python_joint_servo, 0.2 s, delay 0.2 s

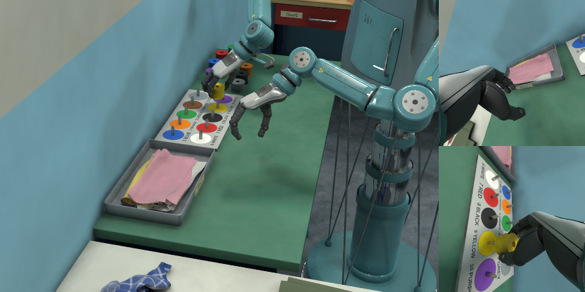R joints 81 53 -117 112 17 -64 71, 469 -306 75, 8 -41 -91, 98 20 0, 42, tips 15 17 124, 21 74 126, 4 74 125. L joints 47 24 -53 99 14 -77 51, 554 109 148, 13 0 -99, -99 5 -13, 50, tips 15 -15 124, 21 -79 125, 4 -79 125. Torso joints 389. Base. Camera 1188 1389 917, -34 -80 -49, -92 38 2
right.servo_j([1.409, 0.932, -2.035, 1.951, 0.296, -1.125, 1.240])
right.gripper.move(0.042)
right.move_thumb(0.015, 0.017, 0.124)
right.move_index(0.021, 0.074, 0.126)
right.move_middle(0.004, 0.074, 0.125)
left.servo_j([0.815, 0.413, -0.932, 1.727, 0.236, -1.349, 0.890])
left.gripper.move(0.050)
left.move_thumb(0.015, -0.015, 0.124)
left.move_index(0.021, -0.079, 0.125)
left.move_middle(0.004, -0.079, 0.125)
torso.move(0.389)
base.move(0.000, 0.000, 0.000)

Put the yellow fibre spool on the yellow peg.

right.servo_j([1.400, 0.914, -2.028, 1.947, 0.295, -1.137, 1.246])
right.gripper.move(0.028)
right.move_thumb(0.014, 0.028, 0.122)
right.move_index(0.020, 0.067, 0.124)
right.move_middle(0.004, 0.069, 0.124)
left.move_thumb(0.015, -0.014, 0.124)
